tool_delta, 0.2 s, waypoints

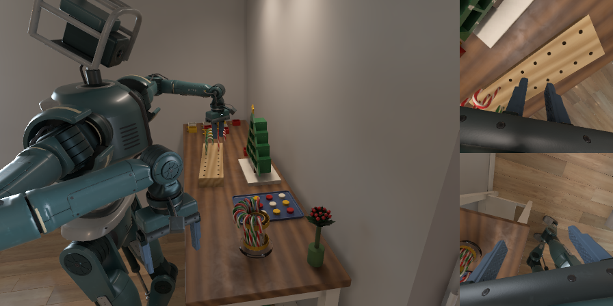R -129 438 483, 0 100 0, -80 0 -60, 96. L -69 488 1329, -3 100 1, -73 -2 -68, 27. Base. Camera 679, -1 40 92, 100 3 0

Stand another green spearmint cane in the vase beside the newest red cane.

R500500500500500500500 L448475503500499447500
